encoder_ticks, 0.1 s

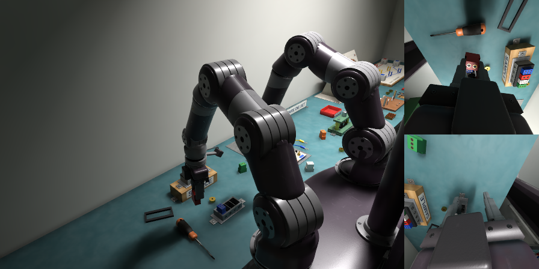R joints -2 25 31 106 1 18 71, 392 -178 143, -1 1 -100, -94 -34 1, 54. L joints -14 32 25 94 0 29 83, 447 95 157, 0 0 -100, 94 -35 0, 27. Torso joints 807. Base. Camera -140 566 817, 66 -56 -50, -67 -75 -4
2029,2328,2403,3259,2060,2255,2855,54,1891,2410,2338,3116,2045,2376,2996,27,807,0,0,2048

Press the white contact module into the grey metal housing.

2138,2317,2407,3271,2055,2252,2694,54,1806,2441,2341,3093,2056,2363,3168,0,807,0,0,2048
